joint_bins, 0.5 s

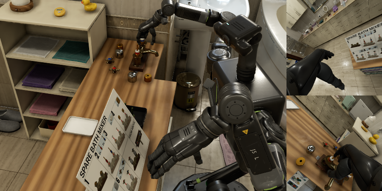R joints 90 119 -68 107 97 -66 1, 303 -595 971, 0 0 -100, 98 -19 0, 34, tips 15 14 125, 15 81 126, 7 44 74, -10 40 66, -21 39 59. L joints 129 66 -60 93 89 -115 27, 406 393 1215, 0 0 -100, -100 0 0, 96, tips 15 12 123, 21 -106 124, 4 -106 125, -13 -107 122, -28 -104 102. Torso joints 196. Base. Camera 579 870 1838, -14 -76 -64, -99 16 2

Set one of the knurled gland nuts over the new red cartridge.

119 136 87 195 72 174 199 88 128 127 128 128 128 128 128 127 128 127 128 128 128 128 128 128 128 128 128 128 128 128 255 128 128 128 128 128 128 128 128 128 128 128 128 128 128 128 128 128 128 128
